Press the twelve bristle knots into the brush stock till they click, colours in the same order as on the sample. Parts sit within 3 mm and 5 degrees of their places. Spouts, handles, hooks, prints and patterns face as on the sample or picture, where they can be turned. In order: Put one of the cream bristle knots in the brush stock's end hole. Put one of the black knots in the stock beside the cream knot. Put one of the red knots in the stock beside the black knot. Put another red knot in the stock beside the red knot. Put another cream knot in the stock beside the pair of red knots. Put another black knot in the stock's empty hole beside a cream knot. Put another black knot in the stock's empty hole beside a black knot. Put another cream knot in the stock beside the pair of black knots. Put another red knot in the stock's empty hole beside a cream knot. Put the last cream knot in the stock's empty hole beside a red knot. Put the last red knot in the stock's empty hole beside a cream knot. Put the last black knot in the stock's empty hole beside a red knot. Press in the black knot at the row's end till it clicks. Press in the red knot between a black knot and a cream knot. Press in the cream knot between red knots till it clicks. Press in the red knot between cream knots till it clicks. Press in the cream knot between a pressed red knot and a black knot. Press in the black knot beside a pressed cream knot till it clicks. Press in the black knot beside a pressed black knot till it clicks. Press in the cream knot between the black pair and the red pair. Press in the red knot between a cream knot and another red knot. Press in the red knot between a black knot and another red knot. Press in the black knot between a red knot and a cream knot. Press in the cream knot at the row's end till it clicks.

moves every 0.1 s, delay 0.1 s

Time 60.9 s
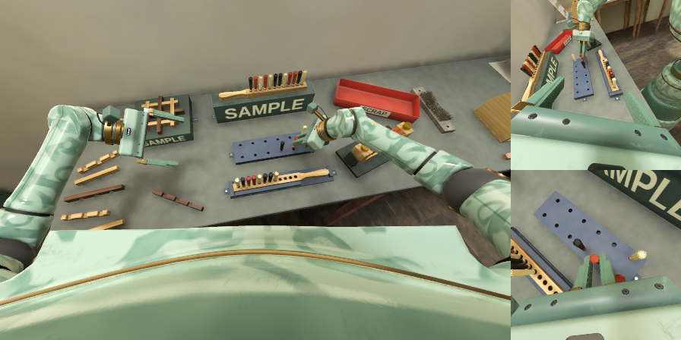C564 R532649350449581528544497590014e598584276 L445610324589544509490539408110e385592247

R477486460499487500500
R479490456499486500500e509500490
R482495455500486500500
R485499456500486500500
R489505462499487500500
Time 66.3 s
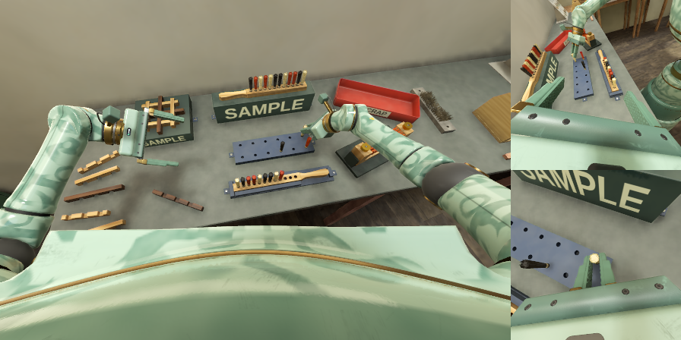C564 R544656368459580544570497572014e590586280 L445610324589544509490539408110e386592247

R500495499500498500500
R500488499500495500500
R496482496500491500500
R489479489500487500500
R483479477500485500500
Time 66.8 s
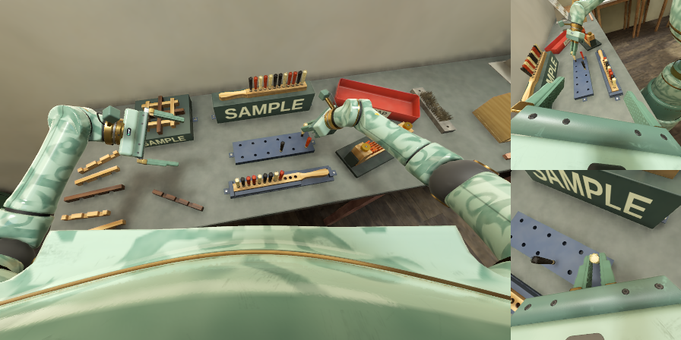C564 R543650366455580540563497578014e592585280 L445610324589544509490539408110e385592247

R478483463500484500500
R476488454499484500500
R477492450499484500500e516501484
R479494450500484500500
R480497448500483500500
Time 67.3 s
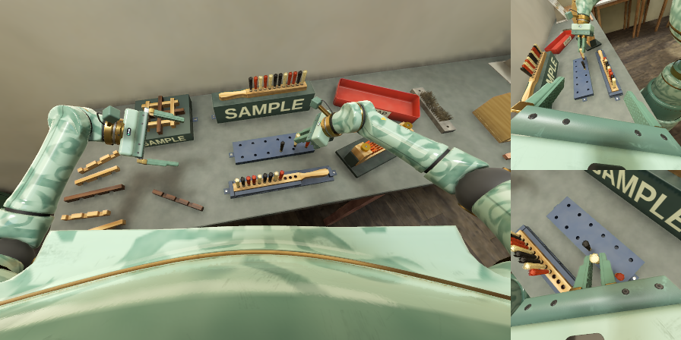C564 R531643346446580526539497592014e601582275 L445610324589544509490539408110e385592247

R482499449499483500500
R483501451499484501500
R486506458499485501500
R491511471499487500500
R495513483499491500500
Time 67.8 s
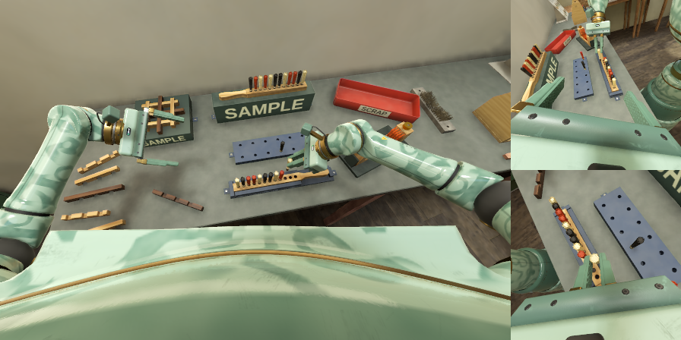C564 R523644322441580510512497599014e607582269 L445610324589544509490539408110e385592247

R498510493
R500507498500499500500
hold
R500500500
hold
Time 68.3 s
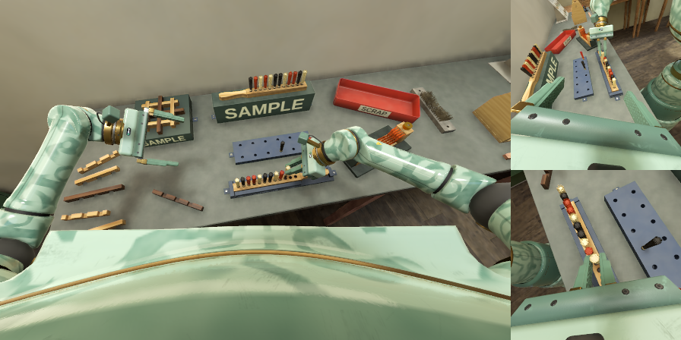C564 R522648320441580506506497600014e606583268 L445610324589544509490539408110e385592247

hold
R500502497
R500504495
R500506496
R500508498
R500510499
